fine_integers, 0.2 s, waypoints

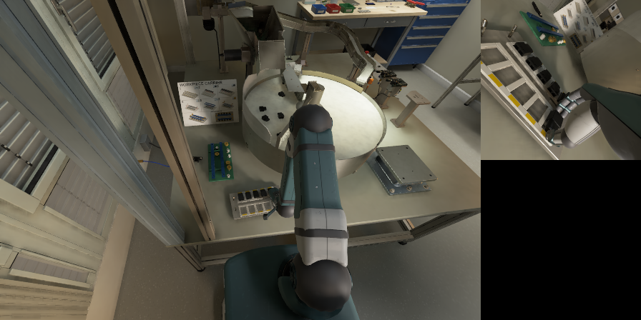R 429 -42 36, 4 -19 -98, 99 12 2, 34, tips 15 21 124, 24 69 125, 7 70 126. Base. Camera 15 167 919, 62 -5 -79, -8 -100 0
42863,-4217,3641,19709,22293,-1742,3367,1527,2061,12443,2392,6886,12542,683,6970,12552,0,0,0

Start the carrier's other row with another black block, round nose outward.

42859,-4219,3634,19709,22292,-1828,3543,1527,1861,12443,2392,7086,12542,683,7170,12552,-1,0,-2
